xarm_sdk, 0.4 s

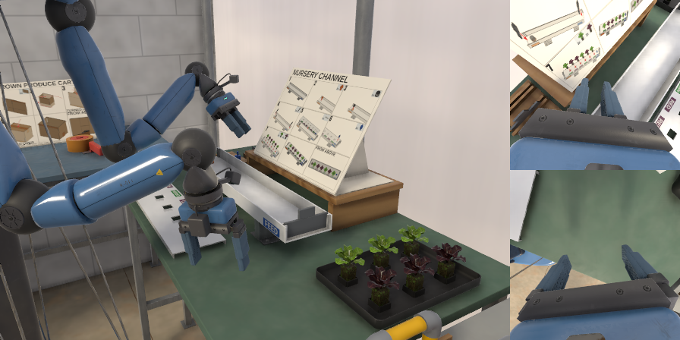R 537 -93 909, 12 9 -99, 98 -17 10, 94. L 454 440 1029, 66 -12 -74, -31 -94 -13, 26. Base. Camera 758 -739 1321, -21 92 -33, 98 22 -2
right.set_servo_cartesian([536.7, -93.2, 908.6, 174.0, -6.2, 80.6])
right.set_gripper_position(850)
left.set_servo_cartesian([453.8, 439.7, 1029.1, -170.3, -40.9, -24.8])
left.set_gripper_position(233)
base.move(0.0, 0.0, 0.0)

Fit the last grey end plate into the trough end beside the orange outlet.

right.set_servo_cartesian([536.5, -93.3, 908.7, 173.9, -6.2, 80.6])
left.set_servo_cartesian([421.6, 533.4, 1023.3, -170.7, -38.1, -26.1])
base.move(0.0, 0.2, 0.0)
